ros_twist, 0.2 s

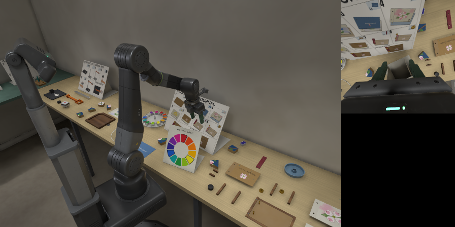R 529 53 234, 21 1 -98, 3 -100 -1, 61. Base. Camera -181 -726 928, 48 70 -53, 80 -60 -7

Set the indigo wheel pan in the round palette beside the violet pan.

twist: {linear: {x: 0.077, y: -0.227, z: 0.001}, angular: {x: 0.01, y: -0.12, z: 0.73}}
gripper: {position: 0.061}
cmd_vel: {linear: {x: 0.000, y: 0.000}, angular: {z: 0.00}}
